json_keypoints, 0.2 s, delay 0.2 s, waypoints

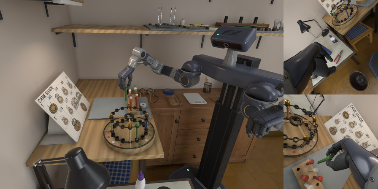R 459 -386 203, -1 0 -100, 99 12 -1, 11, tips 15 34 125, 25 59 126, 6 60 125, -10 41 58, -21 40 52. L 248 299 232, 0 -1 -100, -82 57 0, 7, tips 15 -31 125, 15 -62 125, 6 -44 74, -10 -41 66, -21 -39 59. Base. Camera 892 497 639, -48 -76 -44, -85 52 3
{"right": {"points": [459.5, -385.4, 322.6, 443.4, -387.7, 202.7, 474.1, -384.0, 202.5], "thumb": [14.6, 33.8, 124.6], "index": [24.5, 59.1, 126.3], "middle": [6.2, 60.4, 125.5], "ring": [-9.7, 40.7, 57.6], "little": [-21.2, 40.0, 52.0]}, "left": {"points": [248.5, 299.2, 351.5, 237.3, 306.3, 231.5, 259.4, 290.8, 231.5], "thumb": [15.0, -31.1, 124.5], "index": [15.3, -62.3, 125.4], "middle": [6.5, -43.6, 74.4], "ring": [-10.2, -40.5, 65.8], "little": [-21.5, -38.7, 59.2]}, "base": [0.0, 0.0, 0.000]}

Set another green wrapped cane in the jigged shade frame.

{"right": {"points": [468.2, -339.1, 341.9, 457.9, -340.8, 222.0, 477.8, -338.3, 221.9], "thumb": [16.9, 45.7, 121.0], "index": [22.9, 51.6, 124.0], "middle": [6.0, 55.6, 123.5], "little": [-21.1, 40.8, 51.3]}, "left": {"points": [248.9, 299.8, 351.5, 237.2, 306.0, 231.4, 259.9, 290.4, 231.5], "thumb": [15.0, -31.6, 124.9], "index": [14.8, -62.6, 125.4], "middle": [6.5, -43.7, 74.5], "ring": [-10.3, -40.8, 65.6], "little": [-21.2, -38.8, 59.2]}, "base": [0.1, 0.1, 0.001]}
